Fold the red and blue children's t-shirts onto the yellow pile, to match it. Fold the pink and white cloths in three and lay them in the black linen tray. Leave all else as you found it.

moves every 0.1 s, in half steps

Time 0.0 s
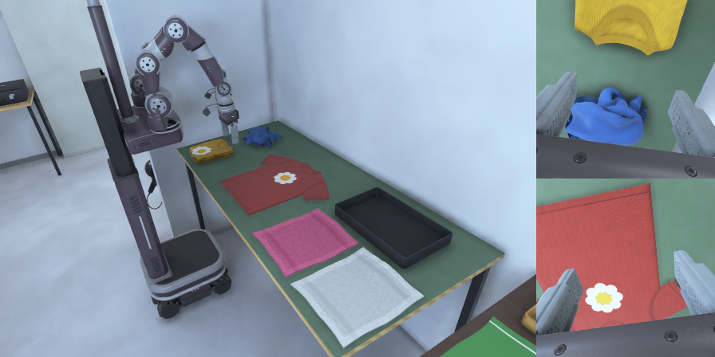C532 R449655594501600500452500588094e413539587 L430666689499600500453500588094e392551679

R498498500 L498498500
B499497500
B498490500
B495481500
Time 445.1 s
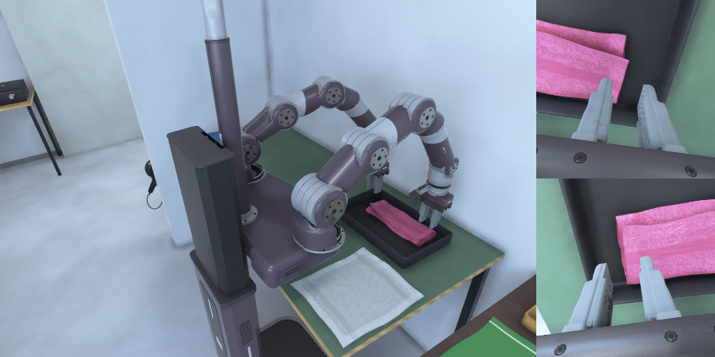C532 R621690472498600502446497584030e582580447 L590691524502600496455504589028e540584512

R496490499 L495490497
R498496499 L498494499
hold
hold
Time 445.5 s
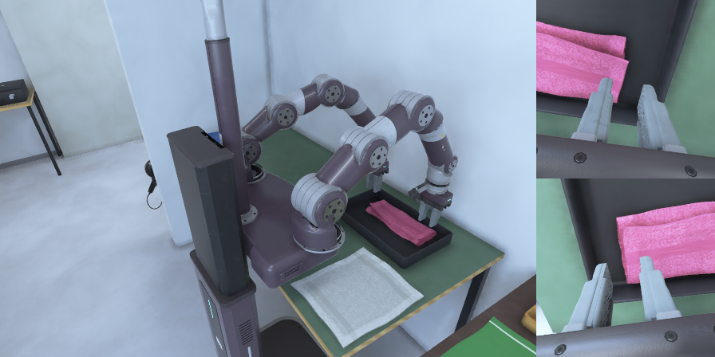C532 R621689472498600502446497584030e581579447 L589689524502600496455504589028e540583512

hold
B497500500
B488499498
R496496499 B475497496
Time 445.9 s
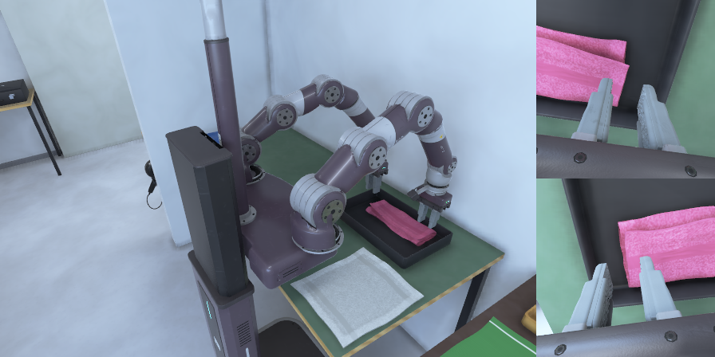C532 R619689470498600502447498585030e580579445 L587690522501600496456504590028e538583511

L493494496502500500500 B462496495
B451496494
B444495493
B440495492
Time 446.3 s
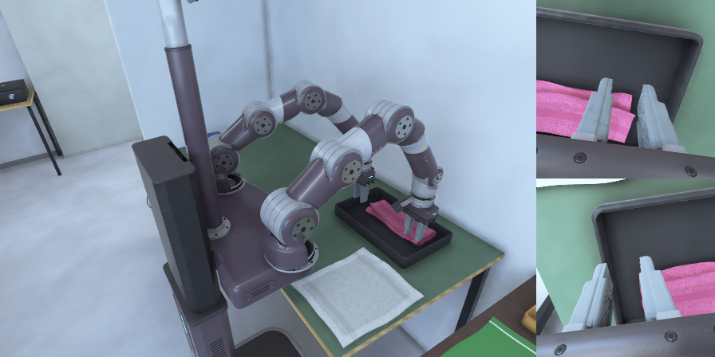C532 R600688453499600502448497586030e563579431 L570689506501600497457503590028e523582497

B439495492
B441495492
B447495493
B455496494
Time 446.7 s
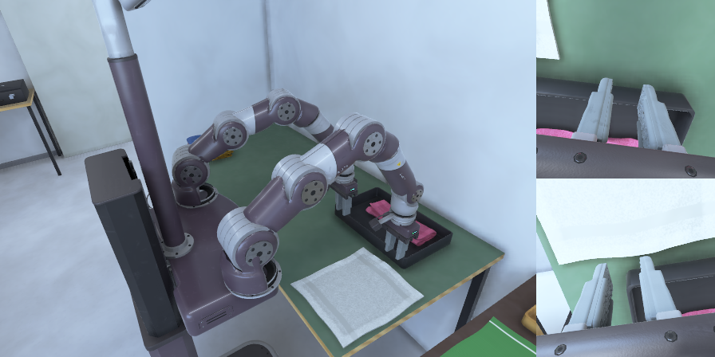C532 R580688436499600502450497587030e543579415 L551689489501600497460503591028e504583482

B466497496
B478498497
B491498499
B499491500
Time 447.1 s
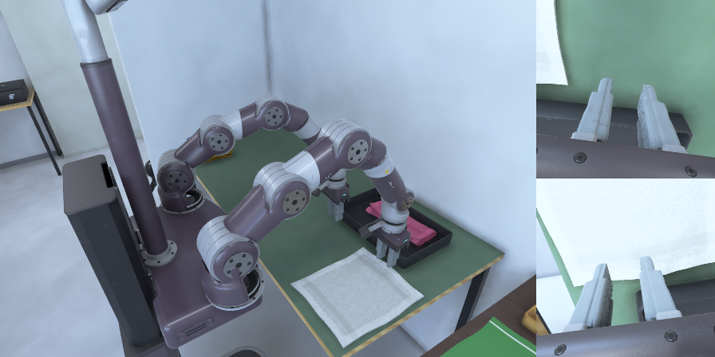C532 R574688430499600502451498587030e534580408 L545689484502600497460504592028e496584475

B501477500
B500463501
B499452501
B499445501
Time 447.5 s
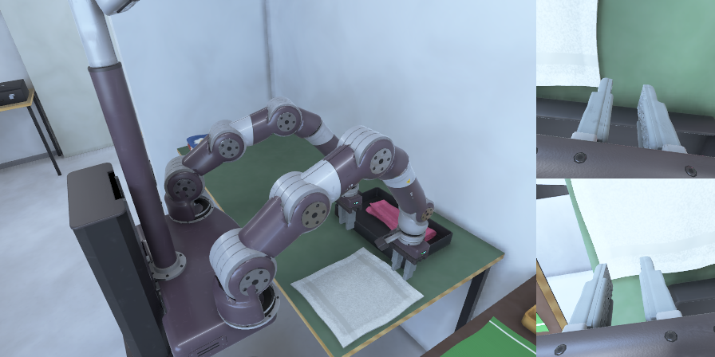C532 R582689415498600502451498587030e541579395 L554689469501600497460504592028e503583462

B499444501
B499450501
B500460500
B500474500
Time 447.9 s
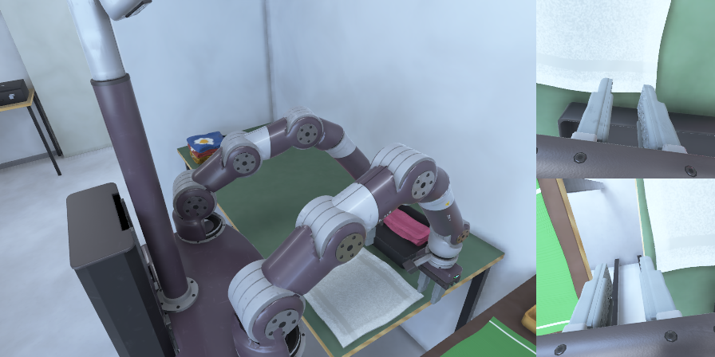C532 R592689397498600502451497587030e551579376 L564689451501600497460503592028e513583443

L493498506 B500489500
hold
hold
hold
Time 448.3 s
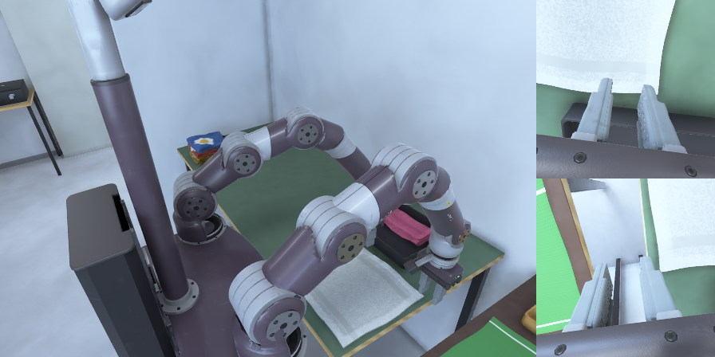C532 R592688397499600502450498587030e552579374 L563690451501600496460504591028e514583441

hold
hold
hold
hold
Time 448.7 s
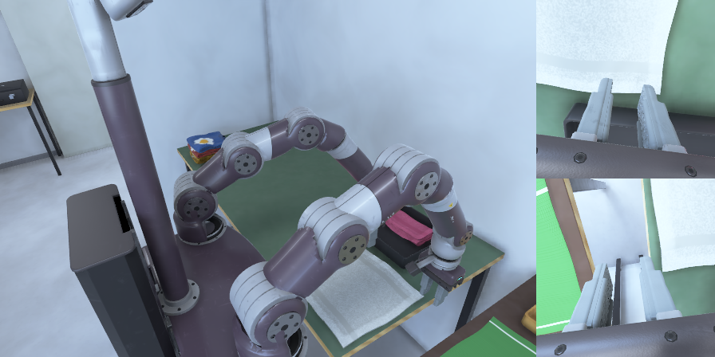C532 R593689396498600502451497587030e552579374 L564689450501600497460503592028e514583441

hold
R492498500500496500500 L492498500500504500504
R485498500500492500500 L486498495500508500500
R475498500500484500500 L476498494500516500500
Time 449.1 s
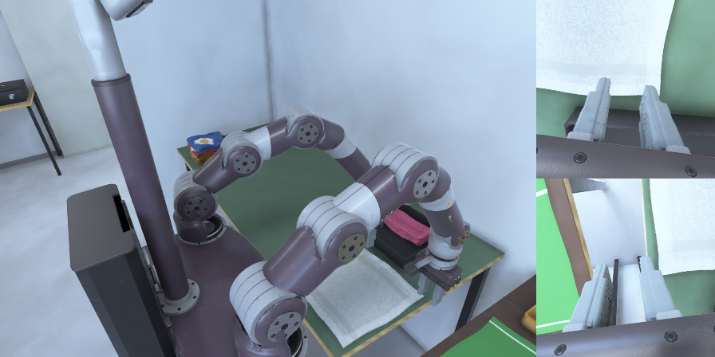C532 R591689397498600502447497585030e552579374 L562689450501600497464503593032e514582441

R465498501500474500500 L465498492500522502500
R457498501498468500500 L456498490500528502500
R452498500498466500500 L453498487500532502500
R452498500498464500500 L453498487502532501500
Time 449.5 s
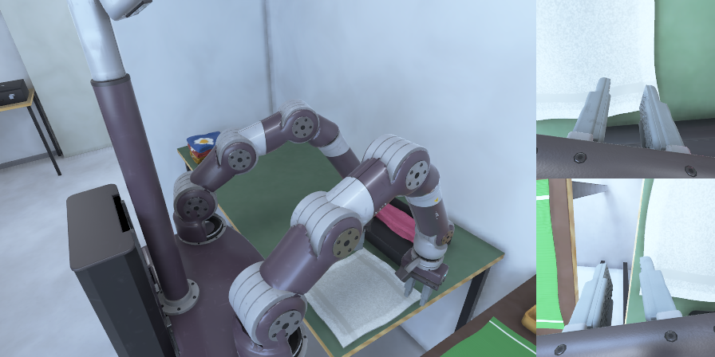C532 R582689397498600500428498569030e548575375 L553689448499600497485503599032e511578440

R452500500499464502500 L454498489502532501500
R454500497499464502500 L456500488501532504500
R455500495499464502500 L458500488501532504500
R458500496500464500500 L458498488500532502500
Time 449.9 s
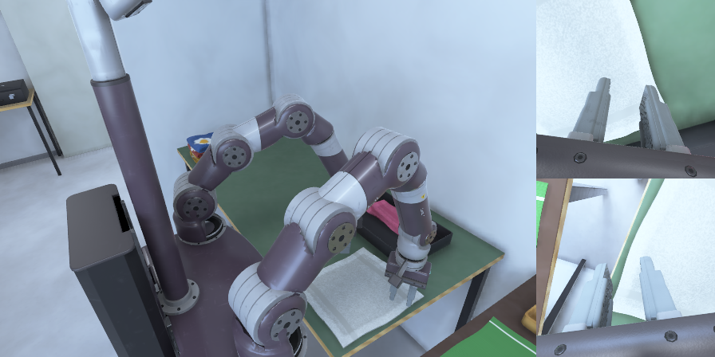C532 R572689396497600499412498547030e545572377 L544690445497600499510502600032e508574438

R460500496500464500500 L460498489500534502500
R459500494500464502500 L462500489500534502500
R462500495501466504500 L464500488499534502500
R466500494500466502500 L467500490499536502500
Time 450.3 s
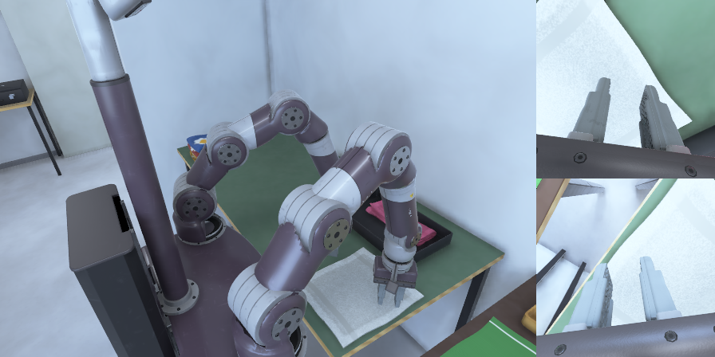C532 R564690395497600498402497521030e541570378 L536690443496600499536502593032e506571437

R466502494499464502500 L469502491498536500500
R466502496500464502500 L469502491498536500500
R467502494500464502500 L471502491499536502500
R467504492501464504500 L470504489499536502500
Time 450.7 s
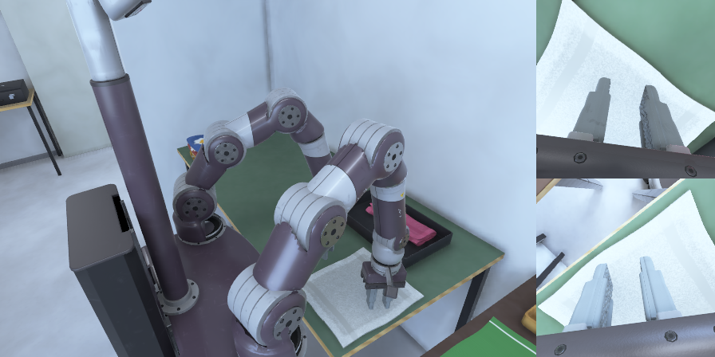C532 R557690394496600497400496493030e539569379 L529690441495600499560504580032e504569436

R467504494501464504500 L470506489498534500500
R467504492500466502500 L468506489498534500500
R467504490500466502500 L468506487499536502500
R466506488500464502500 L468506487499536502500
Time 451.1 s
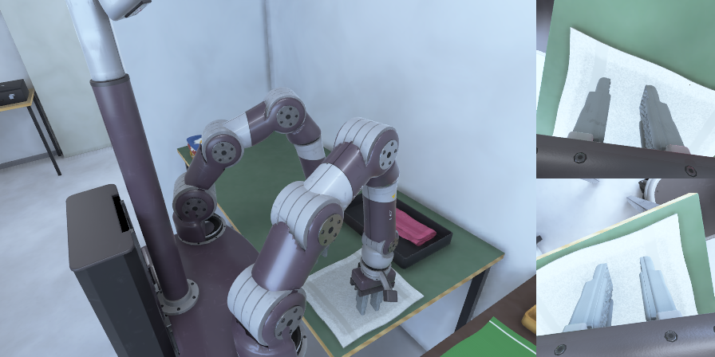C532 R550692392495600496406494467030e537568380 L523692438494600499579506561032e503569435

R466508488500466502500 L466508486498534500500
R464510486504476499500 L463510485499524496500
R463512485507488494500 L463512483500512492500
R461516483506496492500 L460516479501504489500
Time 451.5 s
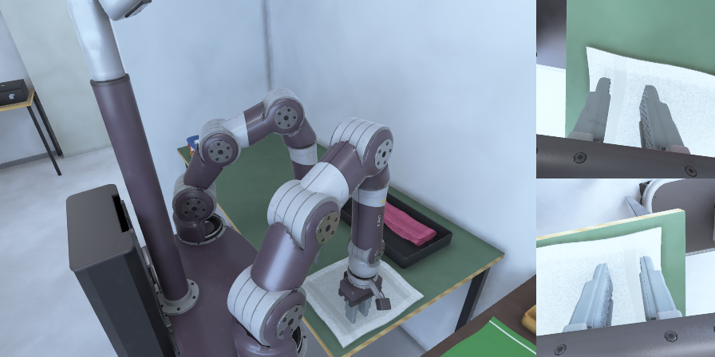C532 R542695389498600499412498452030e535569382 L515695435497600499588503548032e502569434

R460520481508500490500 L459520477501500487500
R465522482508500492500 L462520479501500487500
R467518484507500494500 L465520482500500490500
R474514488505500495500 L474516486500500494500
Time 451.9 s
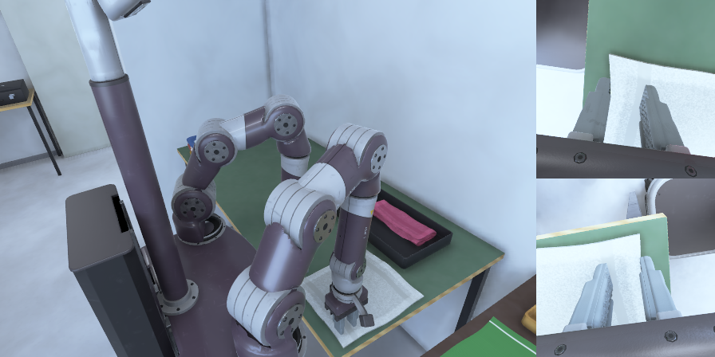C532 R535699385504600504412505452030e534572384 L507700431505600500588495548032e503572431

R483508492503500497500 L481510490501500496500
L490504494
hold
R498500499
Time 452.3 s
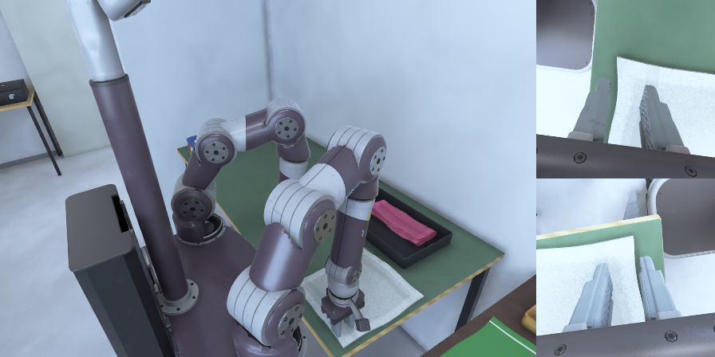C532 R534700385505600505412506452030e534574385 L506701430507600501588494547032e503573430

Re491500496 Le422504493
Le374514490
R496496501501500498500
R498498499 L494500500
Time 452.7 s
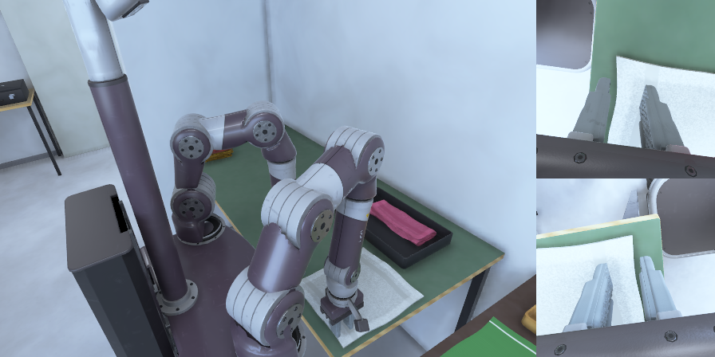C532 R533700385505600505412507452030e533574384 L506700430507600501588493548032e492574429

Le466506496
Le465506499
Le471504499
L496498499e477502498
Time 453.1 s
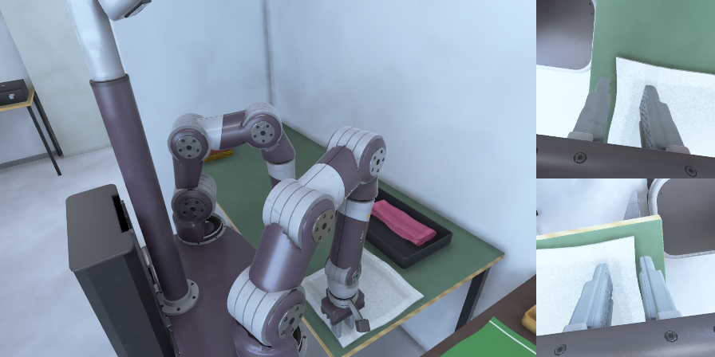C532 R534700385505600505412507452030e534574384 L506701430507600501588494548032e490575429

Le479502497
Le479502497
Le479502497
Re500500502 Le481504499
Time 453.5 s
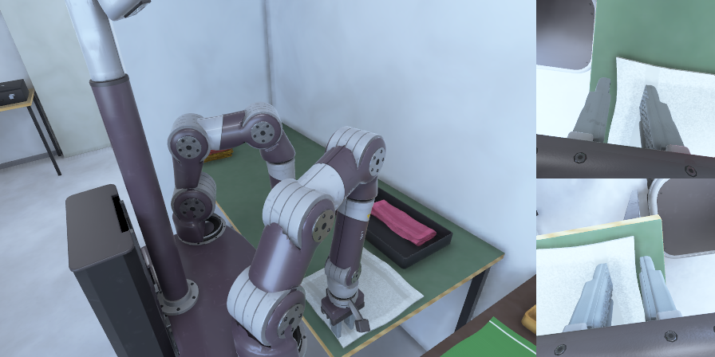C532 R534700385505600505412507452030e534574384 L506701430507600501588494548032e490575429

Re500500500 Le496500499
hold
hold
R498504500 L500502500
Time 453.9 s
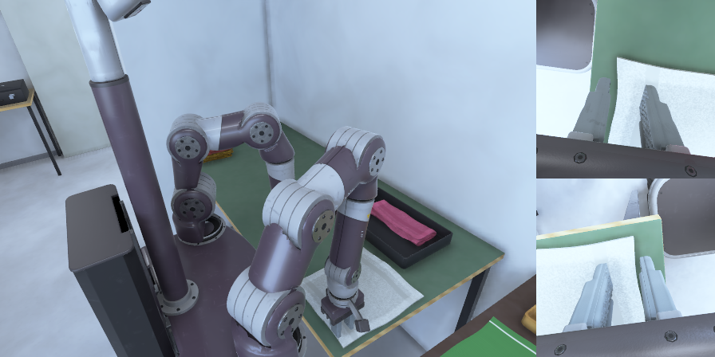C532 R534701385505600505412507452030e534574384 L506701430507600501588494547032e490575429

R498508500 L500506500
R500512500 L500512500
R500514500 L498516499
R500518500 L498520499e519518501
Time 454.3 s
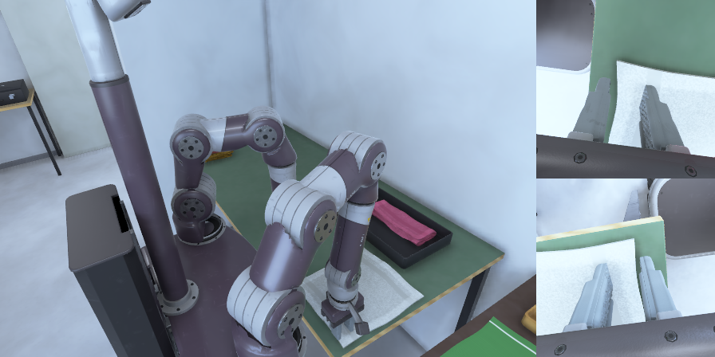C532 R534704385505600505412507452030e535577386 L506704430507600500588494548032e491577429

R500522498 L500522500e521520503
R500522498 L500522500e519522503
R500520500 L500520500
R500518500498500500500 L498518500
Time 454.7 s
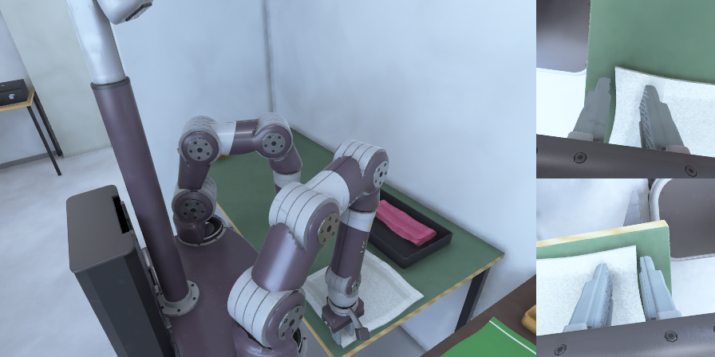C532 R534709385505600505412507452030e537582387 L506709430507600501588494548032e496582429

R500514498 L498516500
R500508500 L500510500
R498504500
L498500499
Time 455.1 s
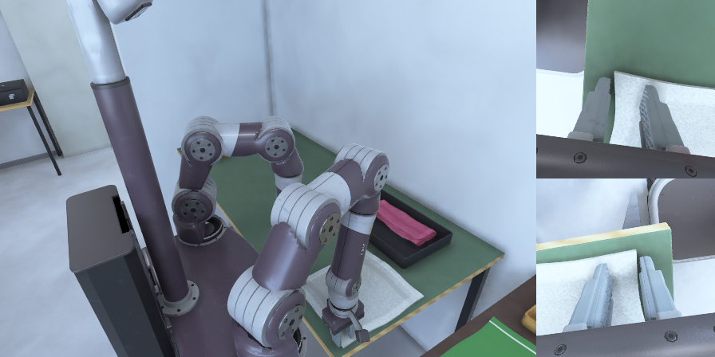C532 R534711385505600504412506452030e537584388 L506711431507600501588494548032e497584430

hold
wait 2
R500500498
R500502498 L498502500
R498502500
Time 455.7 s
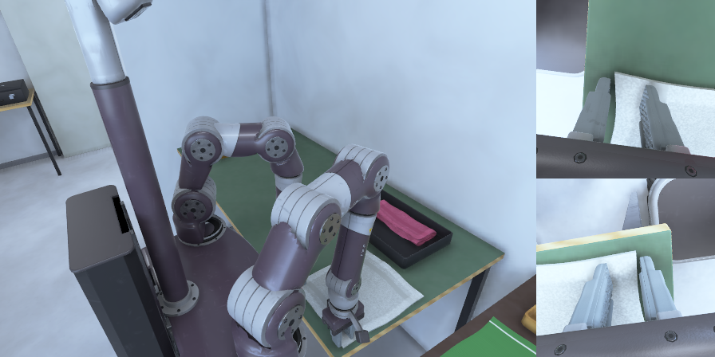C532 R534711385505600504412506452030e538585388 L506712431507600501588494548032e497584430

R498502500 L500502498
R498502500 L500502498
R500502498 L498504499
R500502498 L498504500
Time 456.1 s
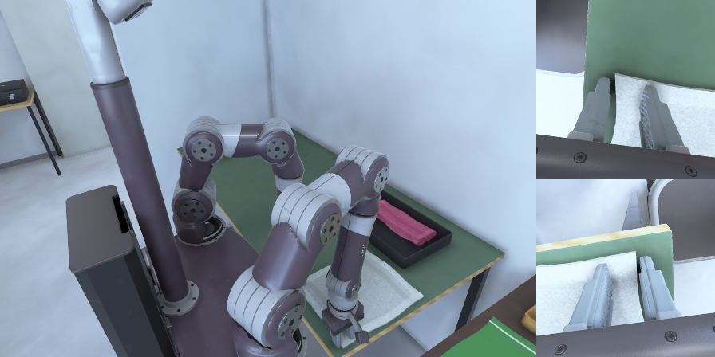C532 R534712385505600504412506452030e538586388 L506712430507600501588494548032e497585430

R498502500
R498504500 L500502500
L498504499
hold
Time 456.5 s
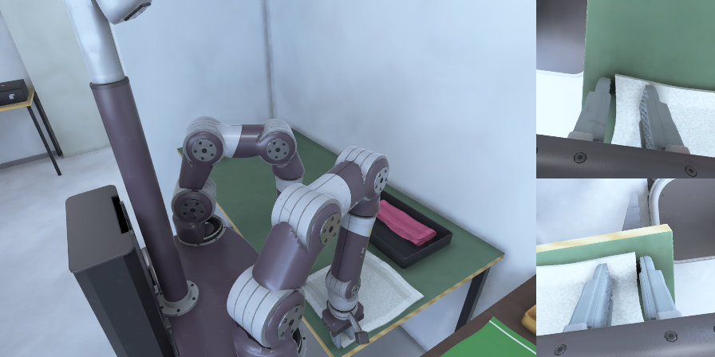C532 R534712385505600504412506452030e538586389 L506713431507600501588493547032e498586430

hold
R498502499500500500503
R498504499500500500503
hold
R500502500 L498504500
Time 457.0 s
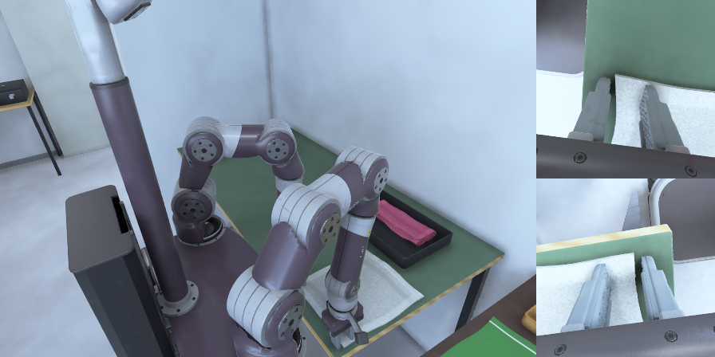C532 R534713385505600504412507452033e538586389 L506713431507600501588493547032e498586430

hold
hold
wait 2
R505502503500500500467 L505504503500500500468
R512502505 L510502506
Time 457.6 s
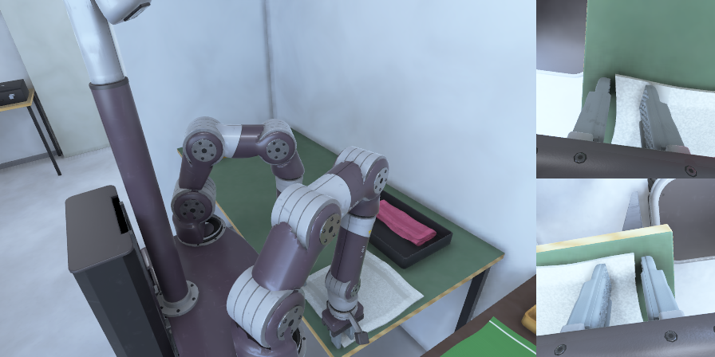C532 R535712385505600505412507452033e538586389 L507713431507600501588493548022e498586430

R514502507 L513502509
R514502507 L515506509
hold
R502504501
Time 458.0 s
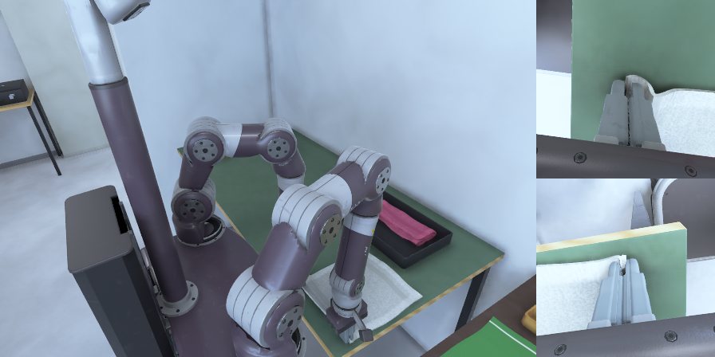C532 R537712386505600505412507452004e539586388 L509712432507600500588494548005e498586431

hold
hold
hold
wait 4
R502502501500500502500 L503504503500500502500
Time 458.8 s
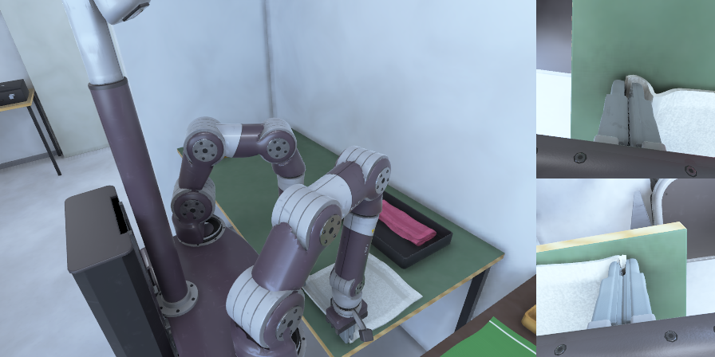C532 R537712386505600505412507452004e539586388 L509712432507600501588494548005e498586431

R502498501499500502500 L503500503
R502490500495500503500 L503494503500500506500
R502484500493500506500 L500486502500500508500
R500478502494500508500e499490494 L499480502499500513500e507482502
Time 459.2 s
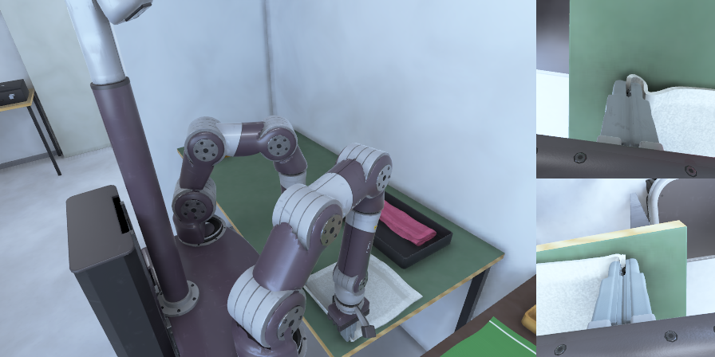C532 R538711387502600502412502452004e539584387 L510710432503600500588497547003e498584431

R502474501492500508500 L500474502499498513500
R504474501492500508500 L503472503499500511500
R504476501494500508500 L505472505499500511500
R507476502494500508500 L508472506499500511500
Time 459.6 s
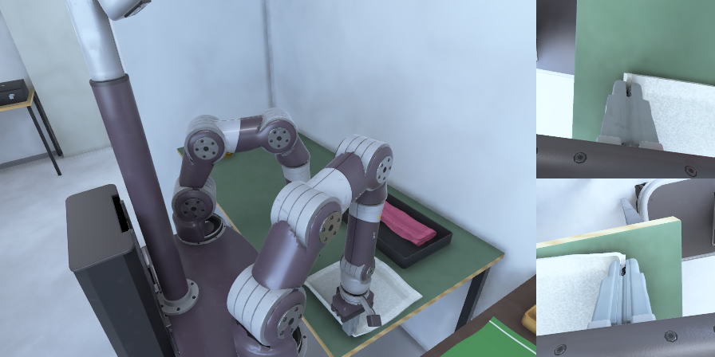C532 R539705387496600496412495452004e538578386 L511705433495600499588505548003e498579431

R510476506494500508500 L510474506500500510500
R510476508494500508500 L510474508500500510500
R510478506493500506500 L512476507498500509500
R512480507493500506500 L512478507498500509500
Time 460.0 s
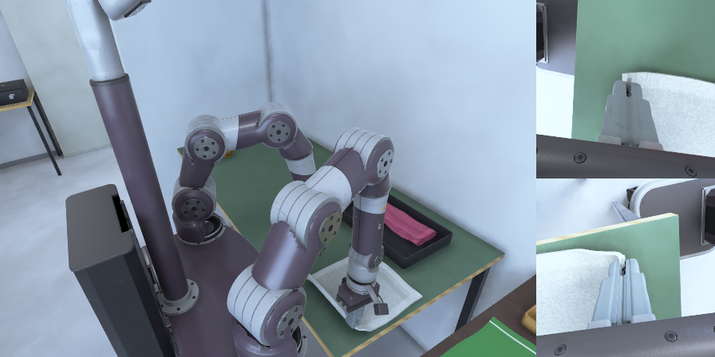C532 R541700389491599492413488453004e537575385 L513699434488599498587512548003e498576432

R514482507494500508500 L513480509500500508500
R516484506494500508500 L515482509500500508500
R517486508493500506500 L517484510498500509500
R519488510495500505500 L517486512498500509500
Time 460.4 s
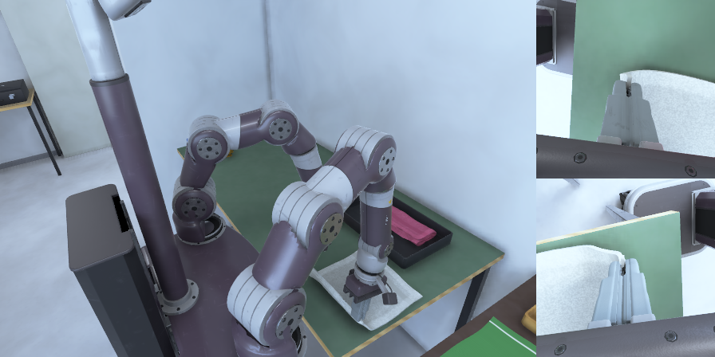C532 R545696391485598487413481454004e538574384 L517695436481598497586518547003e499575433

R519488510495500505500 L517488512498500509500
R518488508495500505500 L517488510500500508500
R516492506495500505500 L515490509500500506500
R512496505 L512494507499500504500
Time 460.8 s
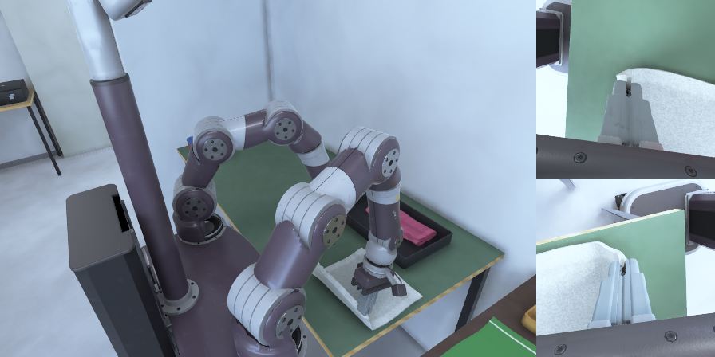C532 R549694393481597484414476454004e540575384 L521693439476597496585523547003e502576435

R505498505498500500500 L505498505
R502498501498500500500
hold
hold
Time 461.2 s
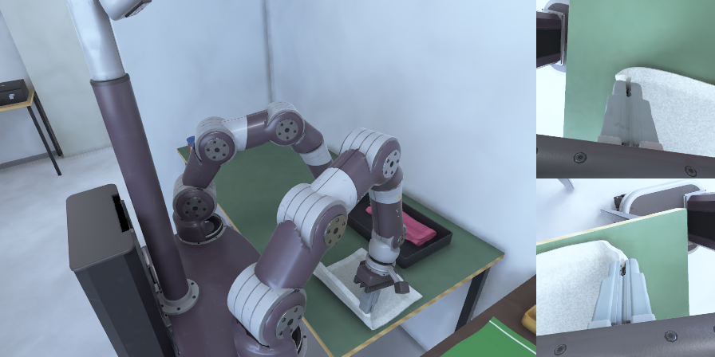C532 R550694394480597483415475455004e540575384 L522693439475597495585524547003e502577435

R500498500 L500498502
R504498501 L505498503500500502500
R509500504499500502500 L512500507
R516500506 L517500510499500504500
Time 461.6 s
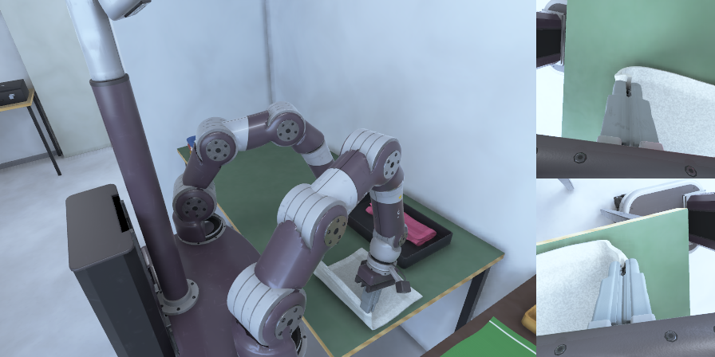C532 R551694394479596483415474455004e541576385 L524693440474596495585525547003e503578436

R521502509497500503500 L519500512499500504500
R521504509497500503500 L522502513499500504500
R519504510497500503500 L522502513499500504500
R519504510499500502500 L522502513499500504500
